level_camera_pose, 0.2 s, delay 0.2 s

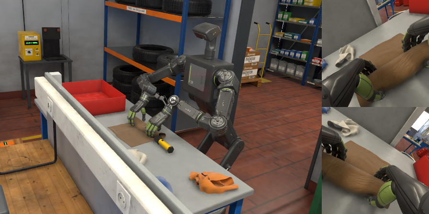R -76 798 1794, 9 98 -15, -80 -2 -60, 58, tips 16 13 124, 21 86 125, 4 88 125, -12 81 122, -28 83 109. L 16 798 1678, -12 98 14, 80 1 60, 60, tips 17 -7 125, 21 -82 125, 4 -83 125, -13 -80 122, -28 -79 109. Base. Camera 1670, 3 36 93, 100 -8 0
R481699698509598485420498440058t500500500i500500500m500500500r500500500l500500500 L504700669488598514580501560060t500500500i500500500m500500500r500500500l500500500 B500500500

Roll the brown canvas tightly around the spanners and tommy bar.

R481699698521598494421513440035t500514499i499490500m501491499r500495500l500496500 L504699669501597523579485559027t500478498i500512499m500510499r500507500l500504500
